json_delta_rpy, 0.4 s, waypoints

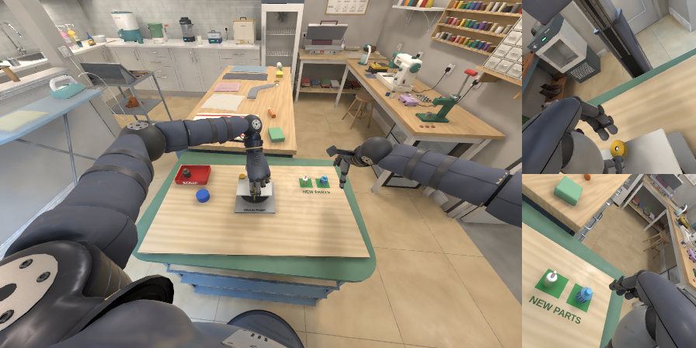R 671 -72 167, 0 -1 -100, 97 24 0, 96, tips 15 -12 123, 21 106 124, 4 106 125, -13 107 122, -28 104 102. L 499 209 148, 0 -1 -100, 84 54 0, 28, tips 15 -25 124, 24 -69 125, 6 -68 125, -10 -40 63, -22 -40 58. Base. Head 22 46. Camera 125 30 647, 65 26 -72, 38 -93 0

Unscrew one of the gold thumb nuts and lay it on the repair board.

{"right": {"position": {"x": -0.2, "y": -0.2, "z": 0.2}}, "left": {"position": {"x": 0.1, "y": 1.5, "z": -6.1}, "rotation": {"roll": 0.6, "pitch": 0.0, "yaw": -47.0}, "thumb": {"thumb_x": 0.3, "thumb_y": -0.5, "thumb_z": 0.0}, "index": {"index_x": 0.0, "index_y": -0.1, "index_z": 0.0}, "middle": {"middle_x": -0.1, "middle_y": 0.7, "middle_z": -0.1}, "ring": {"ring_x": 0.0, "ring_y": 0.0, "ring_z": 3.0}, "little": {"little_x": 0.3, "little_y": 0.0, "little_z": 0.3}}}
